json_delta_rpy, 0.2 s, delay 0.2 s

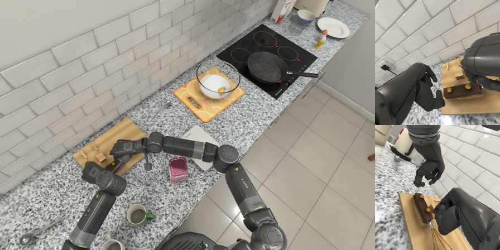R 643 52 81, 23 37 -90, 48 76 44, 0, tips 21 44 80, 17 48 125, 6 44 74, -10 40 66, -22 39 60. L 626 145 96, 24 0 -97, -87 -44 -22, 14, tips 17 -25 106, 18 -65 107, 7 -44 74, -10 -40 66, -22 -39 59. Base. Camera 195 91 1046, 37 -37 -85, -58 -81 10

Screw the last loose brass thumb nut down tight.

{"left": {"position": {"x": 0.7, "y": -3.2, "z": -3.9}, "rotation": {"roll": -0.8, "pitch": 2.7, "yaw": 7.5}, "grip": 0.12, "thumb": {"thumb_x": 0.1, "thumb_y": 1.7, "thumb_z": 0.7}, "index": {"index_x": -0.4, "index_y": -2.3, "index_z": 0.9}, "middle": {"middle_x": -0.9, "middle_y": 0.1, "middle_z": 0.6}, "ring": {"ring_x": 0.5, "ring_y": 0.1, "ring_z": 1.2}}}
